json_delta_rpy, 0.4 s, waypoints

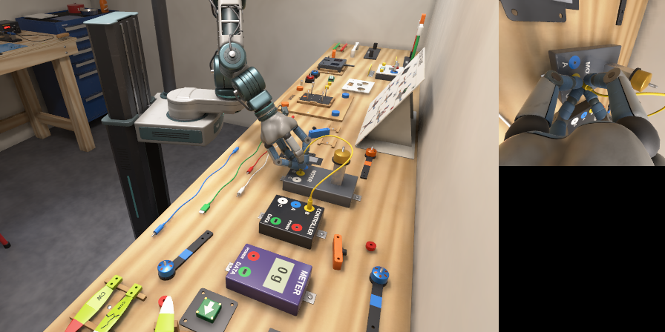R 473 -302 69, 58 -18 -79, 34 -83 44, 8, tips 0 -11 154, 18 0 156, 0 16 156, -9 0 153. Base. Camera 428 -1092 570, -10 83 -55, 99 13 1

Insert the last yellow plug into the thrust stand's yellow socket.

{"arm": {"position": {"x": -0.3, "y": -0.3, "z": -2.9}, "rotation": {"roll": -0.1, "pitch": 0.0, "yaw": 0.0}, "grip": 0.00, "thumb": {"thumb_x": 0.0, "thumb_y": 2.6, "thumb_z": -1.4}, "index": {"index_x": -12.0, "index_y": 0.0, "index_z": -5.9}, "middle": {"middle_x": 0.0, "middle_y": -10.8, "middle_z": -5.4}, "ring": {"ring_x": 5.7, "ring_y": 0.0, "ring_z": -3.2}}}
